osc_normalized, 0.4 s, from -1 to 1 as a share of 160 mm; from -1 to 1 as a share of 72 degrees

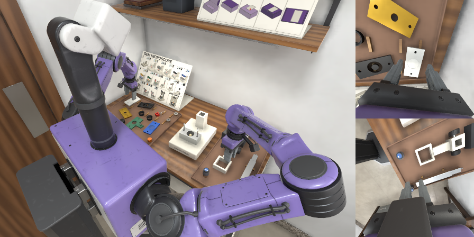R 450 -170 172, 0 0 -100, 100 0 0, 22. L 489 634 68, -3 16 -99, -10 98 16, 61. Base. Camera -64 -403 812, 53 55 -64, 72 -69 0

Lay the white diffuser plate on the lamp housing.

[0.000, 0.000, 0.000, 0.000, 0.000, 0.000, 0.53, 0.002, 0.014, -0.171, -0.005, -0.004, 0.007, -0.29, 0.000, 0.000, 0.000]
